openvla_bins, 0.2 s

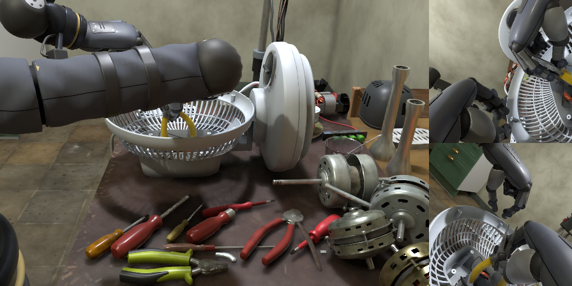R -74 -50 728, -12 62 77, -33 -76 56, 0, tips 17 46 123, 24 52 125, 8 50 123, -10 41 57, -21 41 52. L -145 -127 782, 22 54 81, -89 45 -6, 12, tips 15 -33 124, 23 -60 126, 7 -60 126, -10 -40 66, -22 -39 59. Camera 396, 2 -89 -45

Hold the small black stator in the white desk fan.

128 128 127 128 128 128 0 128 128 128 128 128 128 128 128 128 127 130 127 128 128 128 128 128 128 128 128 128 32 128 128 128 128 128 128 128 128 128 128 128 128 128 128 128
